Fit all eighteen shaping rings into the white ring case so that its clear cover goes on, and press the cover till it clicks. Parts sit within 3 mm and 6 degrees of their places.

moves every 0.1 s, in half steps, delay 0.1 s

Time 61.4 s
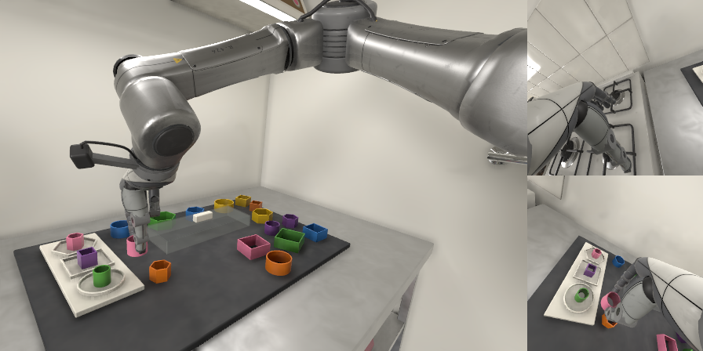C514 R451560356501600500446500584015t515528634i517571635m507548569r489545561e529470376 L413520283500600500595500470104t509510633i525388635m507387635r489387631e439499190

R462506471
R479508482
R492508490
R499504494
hold
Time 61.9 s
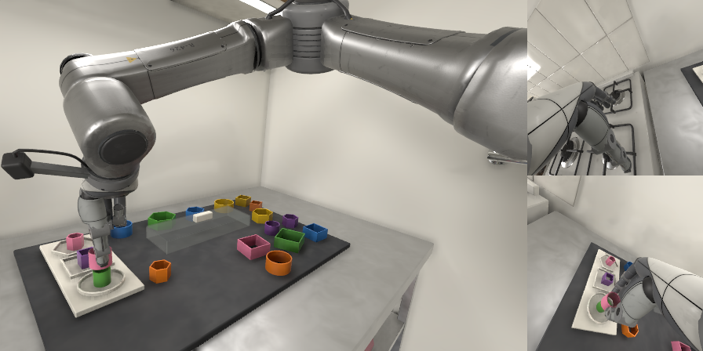C514 R444563351501600500446500584016t515528634i517571635m507549568r489546560e522472373 L413520283500600500595500470104t509510633i525388635m507387635r489387631e439499190

R500498498
hold
hold
R504502501
R504506503502500500500
R502510502
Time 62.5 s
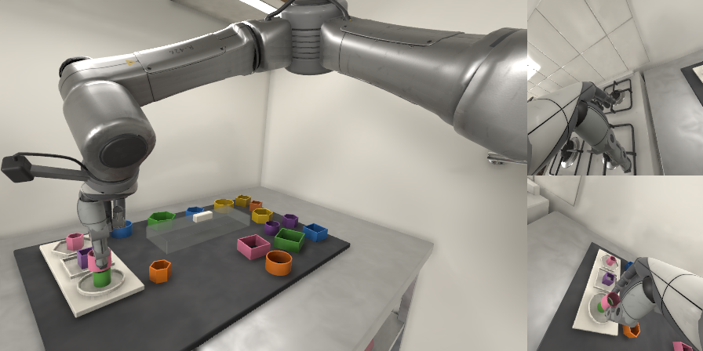C514 R443564351500600500446500584016t515528634i517571635m507549568r489546560e522472373 L413520283500600500595500470104t509510633i525388635m507387635r489387631e439499190

R502514498
R503520496
R501522496
R500520498
R500516498
